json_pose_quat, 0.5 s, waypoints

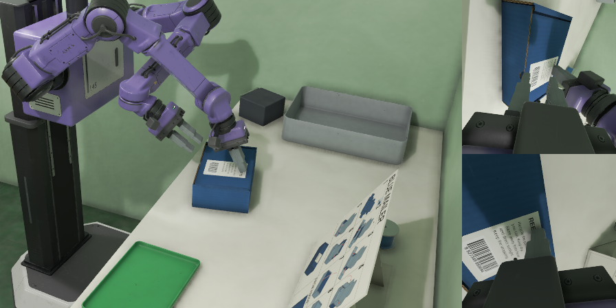R 585 -40 846, 42 12 -90, 87 25 43, 0. L 441 -47 880, 77 22 -60, 58 17 80, 28. Base. Camera 1028 -1306 1670, -30 81 -51, 92 39 7
{"right": {"position": [0.585, -0.040, 0.846], "rotation": [0.133, 0.585, 0.780, 0.178], "gripper": 0.000}, "left": {"position": [0.441, -0.047, 0.880], "rotation": [0.268, 0.538, 0.715, 0.357], "gripper": 0.028}, "base": [0.000, 0.000, 0.000]}

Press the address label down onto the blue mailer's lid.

{"right": {"position": [0.586, -0.040, 0.840], "rotation": [0.130, 0.586, 0.780, 0.175]}, "left": {"position": [0.418, 0.074, 0.916], "rotation": [0.177, 0.573, 0.766, 0.232]}}
